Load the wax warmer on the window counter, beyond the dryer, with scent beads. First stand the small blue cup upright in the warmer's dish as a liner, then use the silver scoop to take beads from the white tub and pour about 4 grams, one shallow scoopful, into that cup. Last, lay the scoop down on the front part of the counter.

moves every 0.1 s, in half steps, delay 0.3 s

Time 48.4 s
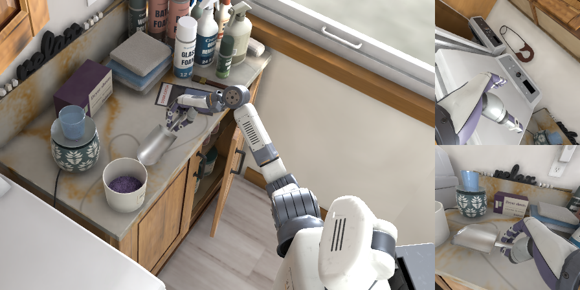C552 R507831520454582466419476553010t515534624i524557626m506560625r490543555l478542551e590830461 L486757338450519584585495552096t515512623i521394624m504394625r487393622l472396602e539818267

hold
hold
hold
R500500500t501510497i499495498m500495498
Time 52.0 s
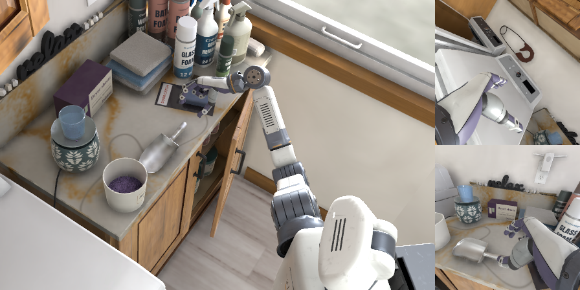C552 R519813529453581464419476554052t514513625i524580626m507580625r490540566l479539559e593820471 L486757338450519584585495552096t515512623i521394624m504394625r487393622l472396602e539818267

hold
hold
hold
hold
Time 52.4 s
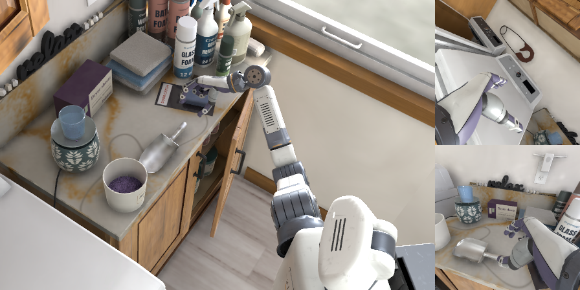C552 R518813529453581464419476554052t514513625i524580626m507580625r490540566l479539559e593820471 L486757338450519584585495552096t515512623i521394624m504394625r487393622l472396602e539818267

hold
hold
hold
hold
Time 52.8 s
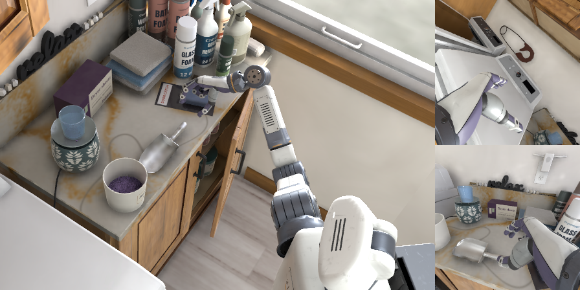C552 R518813529453581464419476554052t514513625i524580626m507580625r490540566l479539559e593820471 L486757338450519584585495552096t515512623i521394624m504394625r487393622l472396602e539818267

done
